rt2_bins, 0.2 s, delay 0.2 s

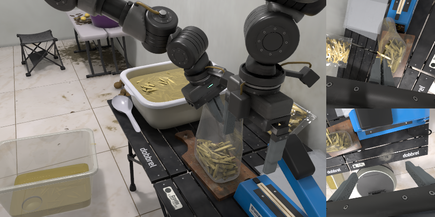R 495 -182 269, 0 0 -100, 0 -100 0, 110. L 577 21 192, 42 -16 -89, -91 -8 -42, 3. Camera 180 -515 612, 34 78 -52, 92 -40 1

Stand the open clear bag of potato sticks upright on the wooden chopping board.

0 128 128 128 128 128 128 0 128 128 125 128 128 128 243
